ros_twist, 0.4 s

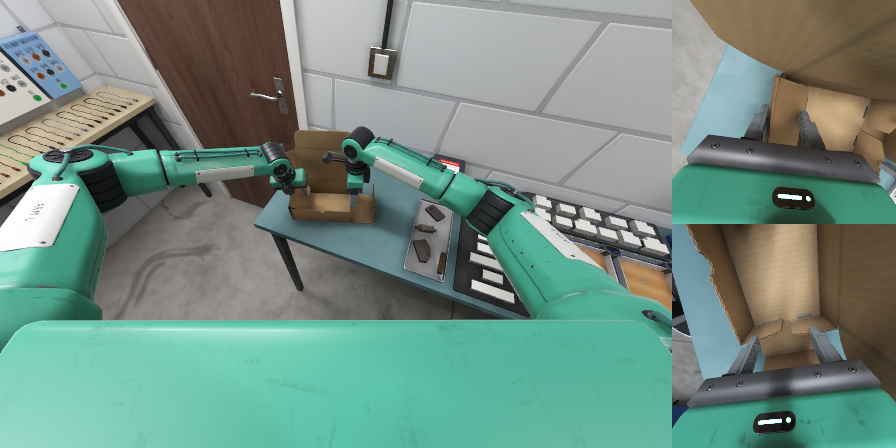R 643 -61 80, 0 0 -100, 100 -7 0, 74. L 674 136 59, 27 -16 -95, -4 -99 15, 44. Base. Head 0 56. Camera 125 1 672, 56 0 -83, 0 -100 0

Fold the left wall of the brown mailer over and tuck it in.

right_twist: {linear: {x: 0.000, y: -0.001, z: 0.000}, angular: {x: 0.00, y: 0.00, z: 0.00}}
right_gripper: {position: 0.074}
left_twist: {linear: {x: 0.011, y: 0.009, z: -0.055}, angular: {x: 0.27, y: -0.71, z: 0.03}}
left_gripper: {position: 0.033}
cmd_vel: {linear: {x: 0.000, y: 0.000}, angular: {z: 0.000}}
head: {pan: 0.00, tilt: 0.00}
